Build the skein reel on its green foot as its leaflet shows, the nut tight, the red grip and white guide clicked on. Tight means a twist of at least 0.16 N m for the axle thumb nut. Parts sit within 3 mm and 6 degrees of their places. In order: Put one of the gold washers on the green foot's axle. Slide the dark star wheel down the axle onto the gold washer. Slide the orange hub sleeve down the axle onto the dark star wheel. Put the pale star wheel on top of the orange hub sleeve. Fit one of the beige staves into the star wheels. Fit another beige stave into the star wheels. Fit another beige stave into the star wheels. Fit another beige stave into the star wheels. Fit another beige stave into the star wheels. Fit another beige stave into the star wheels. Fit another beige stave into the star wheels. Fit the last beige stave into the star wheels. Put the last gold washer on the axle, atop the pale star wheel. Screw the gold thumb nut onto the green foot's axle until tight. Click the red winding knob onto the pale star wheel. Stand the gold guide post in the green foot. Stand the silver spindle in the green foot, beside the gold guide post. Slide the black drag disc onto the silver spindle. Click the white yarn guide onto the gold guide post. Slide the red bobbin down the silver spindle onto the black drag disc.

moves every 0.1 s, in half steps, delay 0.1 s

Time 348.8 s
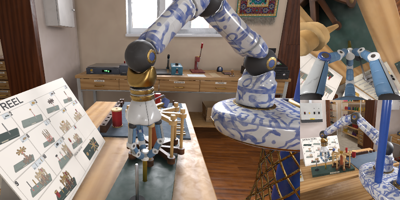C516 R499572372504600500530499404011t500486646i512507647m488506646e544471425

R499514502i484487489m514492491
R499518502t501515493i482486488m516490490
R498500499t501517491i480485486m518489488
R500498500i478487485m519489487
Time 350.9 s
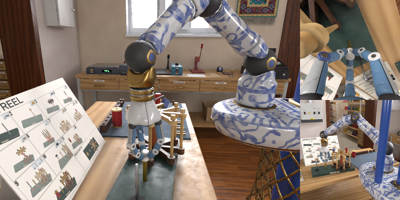C516 R499573372504600499529498404013t500485646i513508647m487507646e544471425

R500498500t500497500i502501500m497502500
R500478500t500490500i509505499m491505500
R500452500500498500500t500485500i515508499m485509500
R502422501t500483500i517509499m484510500
R500402504t500483500i516509500m484509500
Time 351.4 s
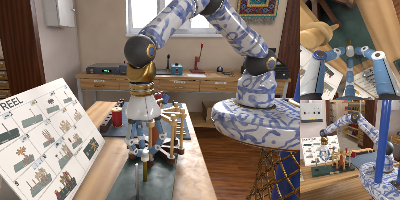C516 R498569372504600500529498404027t500478646i518511646m482510646e545469426

R492402524t500488500
R485414547m494503500
R475438574
R468462593502500501500
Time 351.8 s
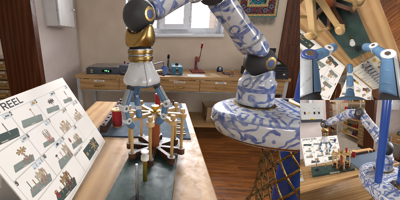C516 R498550376504600499530498405066t500459647i535520646m465520646e551461431

R465482601
R466494604
R465498605
R465500605
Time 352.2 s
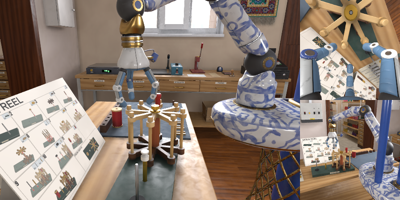C516 R491543396503600500530499404068t500457646i536521646m463521646e553457442

R465500605502500501500
R466500604501502503500
R466504604
R467508606
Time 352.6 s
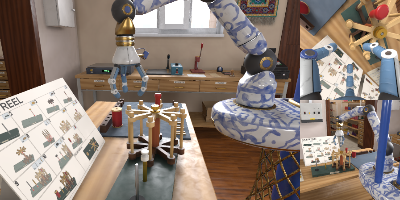C516 R483542421503600499529499404068t500457646i536521646m463521646e553456452

R466516604502500501500
R467522602
R468532598501500503500
R468540598
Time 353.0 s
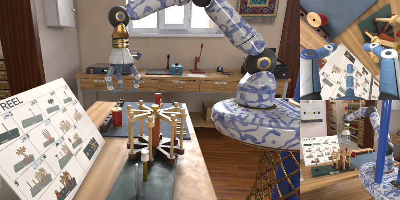C516 R476545441502600499529499404068t500457646i536521646m463521646e550459460

R471550592
R472558586
R473564582
R474564576
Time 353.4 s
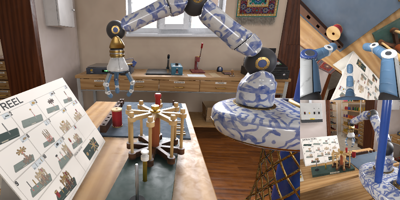C516 R469556464502600499529499404068t500457646i536521646m463521646e545467469

R481556557502500504500
R489544536
R497524517
R499506506
